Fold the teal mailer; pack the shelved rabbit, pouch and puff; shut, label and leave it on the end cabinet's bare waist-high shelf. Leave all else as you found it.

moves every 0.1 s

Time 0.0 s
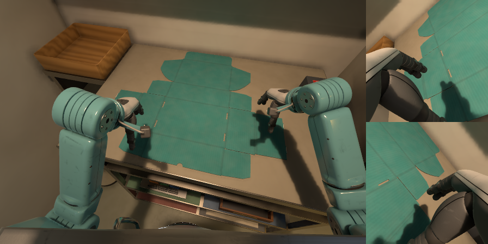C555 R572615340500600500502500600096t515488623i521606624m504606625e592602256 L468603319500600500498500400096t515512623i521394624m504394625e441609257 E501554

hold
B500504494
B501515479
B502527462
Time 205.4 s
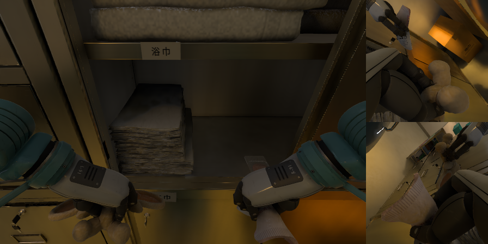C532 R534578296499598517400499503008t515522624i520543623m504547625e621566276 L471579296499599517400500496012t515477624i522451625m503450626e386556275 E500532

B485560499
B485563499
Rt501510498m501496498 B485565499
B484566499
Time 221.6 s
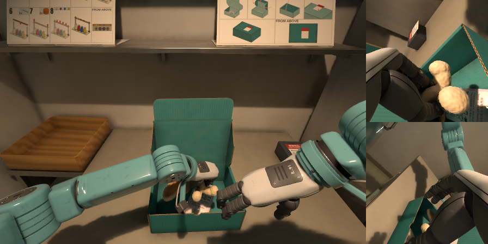C532 R534578296500598518400500504084t515498625i521596625m504596625e618566275 L518619345497594534407510464012t515477624i522451625m503450626e430581295 E500532

L500543508
L499541504
L499536502
L500530501
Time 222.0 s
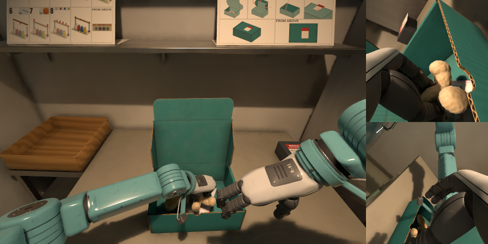C532 R534578296500598518400499503084t515498625i521596625m504596625e618566275 L518637347498594534407511464012t515477624i522451625m503450626e433587291 E500532

L500522501
L500514500
L500508499
L500503500
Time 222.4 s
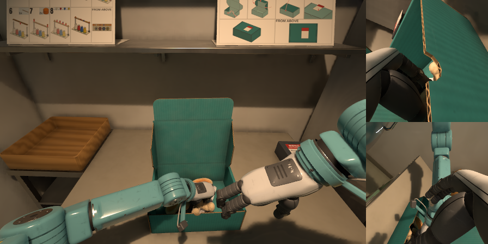C532 R534578297500598518400499503084t515498625i521596625m504596625e618566275 L518643347498594534407511464012t515477624i522451625m503450626e434589290 E500532

hold
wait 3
L500500500
L501500500
hold
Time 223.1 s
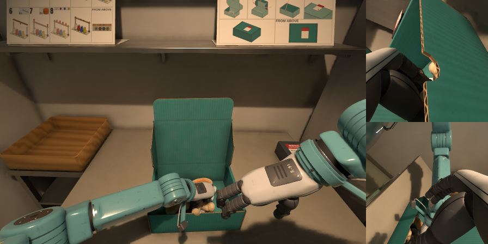C532 R534578297500598518400499503084t515498625i521596625m504596625e618566275 L519644347498594534407511464012t515477624i522451625m503450626e434589290 E500532

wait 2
Lt501488498i499504499m501502499
Lt500501500i500485503m500486501
Lt500517500i500467502m500469501
Lt500522500i500459499m501461499
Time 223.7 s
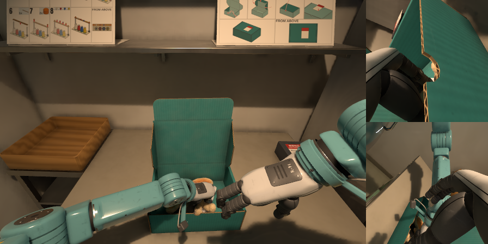C532 R534578297500598518400499503084t515498625i521596625m504596625e618566275 L519644347498594534407511464023t515480625i522442628m503441627e434589290 E500532

Lt500521499i499468495m501468496
Lt500512499i499484496m501484497
Lt500503500i499496499m500496499
Lt500499500
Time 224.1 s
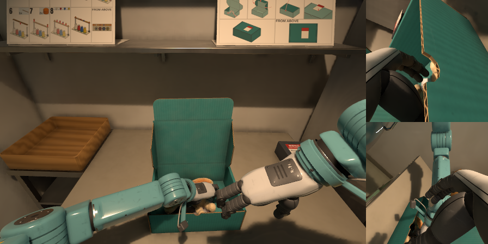C532 R534578297500598518400499503084t515498625i521596625m504596625e618566275 L519644347498594534407511464081t515502624i521406625m504406625e434589290 E500532

Lt500498500
Li500501500
L500497500
L500491499
L500482498
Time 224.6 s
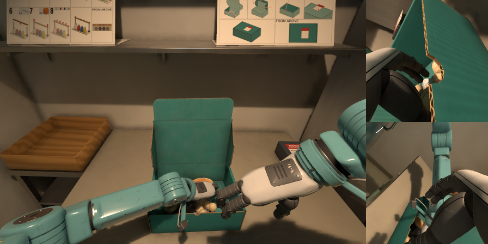C532 R534578297500598518400499503084t515498625i521596625m504596625e618566275 L519643347498594534407511464078t515500624i521407625m504407625e434589290 E500532

L500474497
L498467495
L495463491
L492459486
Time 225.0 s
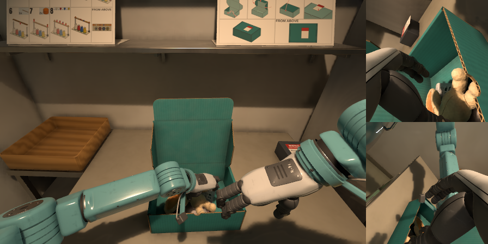C532 R534578297500598518400499503084t515498625i521596625m504596625e618566275 L518629345498594534407511464078t515500624i521407625m504407625e430585292 E500532

L489456482499500500500e481483506
L485459478498501500500e478481504
L479464476498503501500
L473469473497505501500
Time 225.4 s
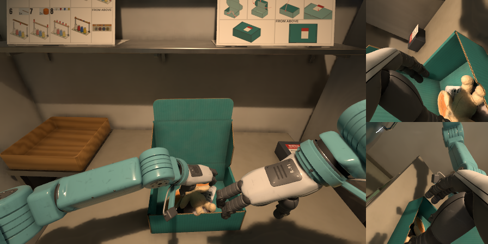C532 R534578297500598518400499503084t515498625i521596625m504596625e618566275 L513614337498594533407511465078t515500624i521407625m504407625e420578293 E500532

L469473470496507502500
L468474469496508502500
L468475469495508502500
L468474470495508502500
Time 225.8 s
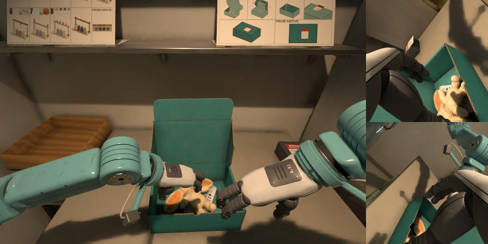C532 R534578297500598518400499503084t515498625i521596625m504596625e618566275 L498600323500596528403507475078t515500624i521407625m504407625e406571290 E500532

L467474469495508502500
L467475469496508502500
L467475469496507502500
L468474470495507502500
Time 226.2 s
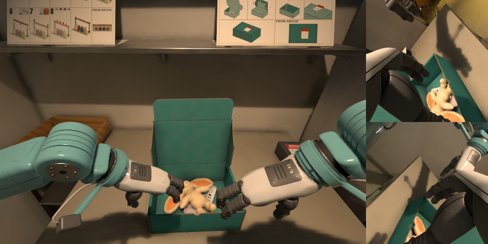C532 R534578297500598518400499503084t515498625i521596625m504596625e618566275 L484589310500597524401503486078t515500624i521407625m504407625e393563284 E500532

L468474470495508502500
L472477473496507502500
L479483479496505501500
L487490488497503501500
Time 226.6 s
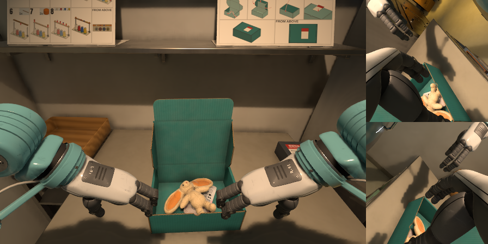C532 R534578297500598518400499503084t515498625i521596625m504596625e618566275 L473580298499598518400500495078t515500624i521407625m504407625e383557276 E500532

L495496496
L499499499
hold
hold
B500498500
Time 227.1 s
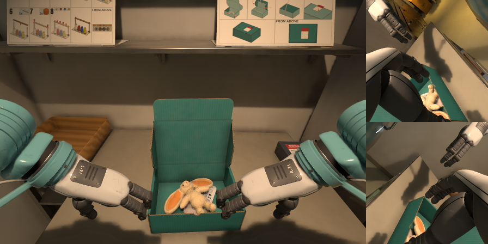C532 R534578297500598518400499503084t515498625i521596625m504596625e618566275 L471579297499599517400500496078t515500624i521407625m504407625e382556274 E500532

B500495500
B499490500
B499484500
B499478500
